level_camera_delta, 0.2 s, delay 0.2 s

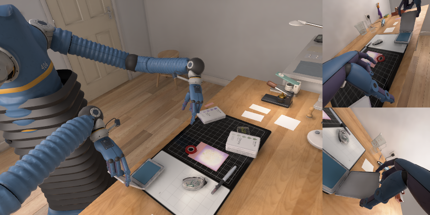R -228 616 487, 0 96 -27, 68 -20 -71, 62, tips 15 -12 142, 15 96 142, 7 34 73, -9 32 65. L 51 632 834, -33 94 -8, -24 0 97, 74, tips 15 20 141, 15 -103 142, 6 -34 81, -9 -32 70. Camera 731, -7 57 82, 99 12 0

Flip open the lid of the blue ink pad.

R482525478503507504485t501505501i500495500m500500500r500500500 L558511546504509483501t500500500i500500500m500500500r500500500
